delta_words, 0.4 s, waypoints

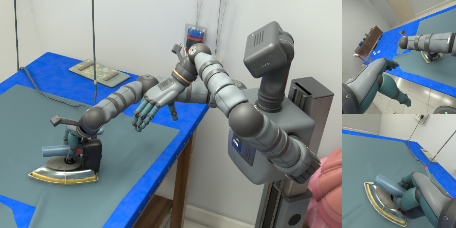R -232 983 1307, -20 98 -6, -32 -1 95, 13, tips 16 32 123, 21 62 126, 5 57 125, -12 56 121, -28 62 109. L 27 778 1215, 0 100 0, 91 0 41, 96, tips 15 12 123, 21 -106 124, 4 -106 125, -13 -107 122, -28 -104 102. Camera 1067, 5 53 85, 100 -9 0

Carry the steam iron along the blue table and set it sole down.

R up 38 tipaway 0 close 13t503529487i499480492m499495497r501498499l501496500 L right 1 tipaway 0
